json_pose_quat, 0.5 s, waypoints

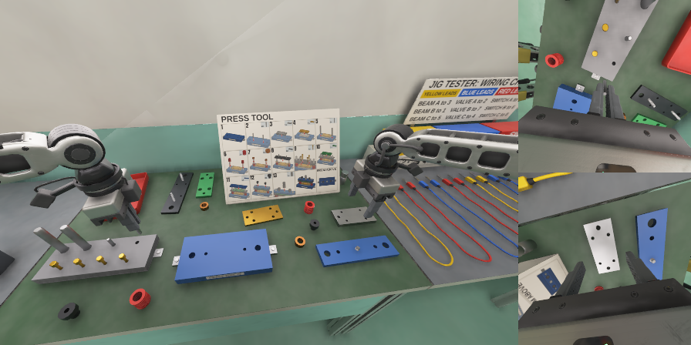R 449 -345 76, 0 0 -100, -100 -3 0, 74. L 408 262 119, 0 0 -100, 97 23 0, 7. Base. Camera 125 -9 475, 78 -8 -62, -10 -99 0
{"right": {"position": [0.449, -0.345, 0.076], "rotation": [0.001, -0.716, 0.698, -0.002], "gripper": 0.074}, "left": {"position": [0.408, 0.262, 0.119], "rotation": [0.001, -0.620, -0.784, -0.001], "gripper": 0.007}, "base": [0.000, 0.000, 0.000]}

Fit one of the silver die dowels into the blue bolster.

{"left": {"position": [0.372, 0.130, 0.096], "rotation": [0.000, -0.689, -0.725, 0.001], "gripper": 0.000}}
